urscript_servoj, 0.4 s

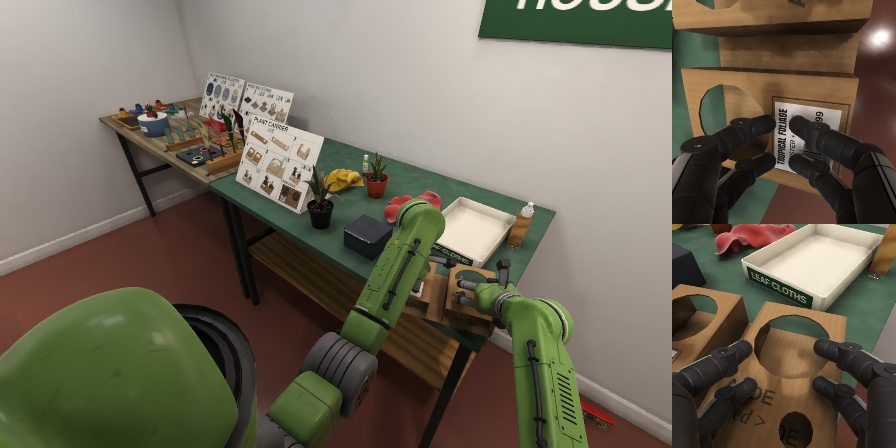R joints -25 19 47 38 30 -58 88, 722 154 950, 65 52 -56, 62 -78 0, 50, tips 18 -33 146, 18 33 146, -18 33 147, -18 -33 147. L joints 8 15 51 54 40 -126 55, 651 297 941, 32 12 -94, -88 -33 -34, 10, tips 19 11 145, 18 -15 146, -18 -14 147, -18 12 146. Torso joints 663. Base. Head 42 36. Camera 96 59 1526, 60 54 -58, 67 -74 0
servoj([-0.4339, 0.3277, 0.8235, 0.6597, 0.5290, -1.0085, 1.5299]) # right
rq_move(154) # right
set_thumb([0.018, -0.033, 0.146]) # right
set_index([0.018, 0.033, 0.146]) # right
set_middle([-0.018, 0.033, 0.147]) # right
set_ring([-0.018, -0.033, 0.147]) # right
servoj([0.1396, 0.2681, 0.8914, 0.9491, 0.7025, -2.2009, 0.9662]) # left
rq_move(235) # left
set_thumb([0.019, 0.011, 0.145]) # left
set_index([0.018, -0.015, 0.146]) # left
set_middle([-0.018, -0.014, 0.147]) # left
set_ring([-0.018, 0.012, 0.146]) # left
set_torso([0.663])
set_base([0.000, 0.000, 0.0000])
set_head([0.7339, 0.6232])

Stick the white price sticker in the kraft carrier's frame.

servoj([-0.4330, 0.3348, 0.8086, 0.6484, 0.5282, -1.0026, 1.5253]) # right
set_index([0.018, 0.032, 0.146]) # right
set_middle([-0.018, 0.037, 0.148]) # right
set_ring([-0.018, -0.035, 0.147]) # right
servoj([0.1283, 0.1691, 0.9722, 0.9989, 0.7389, -2.2652, 1.0135]) # left
rq_move(223) # left
set_thumb([0.019, 0.017, 0.147]) # left
set_index([0.018, -0.015, 0.147]) # left
set_middle([-0.018, -0.015, 0.147]) # left
set_ring([-0.018, 0.016, 0.147]) # left
set_base([0.000, 0.000, -0.0003])
